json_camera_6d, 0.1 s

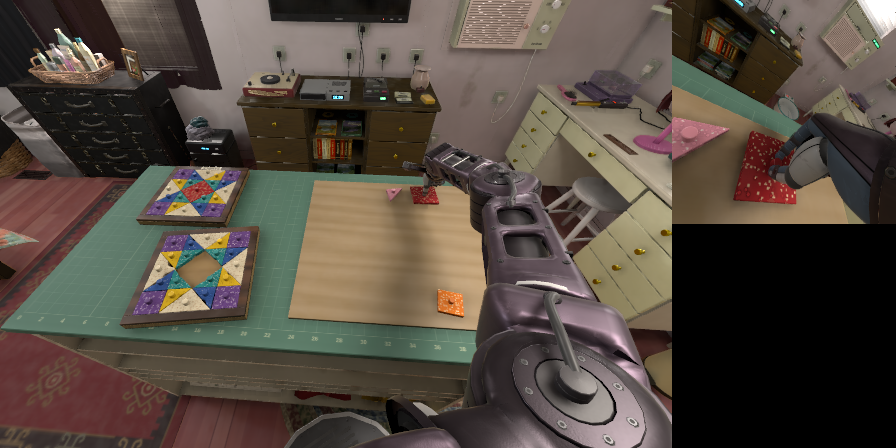R 283 -106 826, 0 67 74, 42 -67 61, 3, tips 13 26 104, 14 46 106, 5 37 60, -8 34 54, -18 33 48. Base. Head -28 48. Camera 1422, 0 -67 -74
{"arm": {"position": [0.283, -0.106, 0.826], "rotation": [-0.910, -0.309, 0.277, 0.415, -0.675, 0.611], "gripper": 0.003, "thumb": [0.013, 0.026, 0.104], "index": [0.014, 0.046, 0.106], "middle": [0.005, 0.037, 0.060], "ring": [-0.008, 0.034, 0.054], "little": [-0.018, 0.033, 0.048]}, "base": [0.000, 0.000, 0.000], "head": [-0.487, 0.836]}

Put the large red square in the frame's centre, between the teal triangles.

{"arm": {"position": [0.282, -0.115, 0.816], "rotation": [-0.910, -0.309, 0.277, 0.415, -0.675, 0.610], "gripper": 0.000, "thumb": [0.013, 0.033, 0.103], "index": [0.014, 0.040, 0.104], "middle": [0.005, 0.037, 0.058], "ring": [-0.008, 0.034, 0.053], "little": [-0.018, 0.033, 0.047]}, "base": [0.000, 0.000, 0.000], "head": [-0.487, 0.836]}
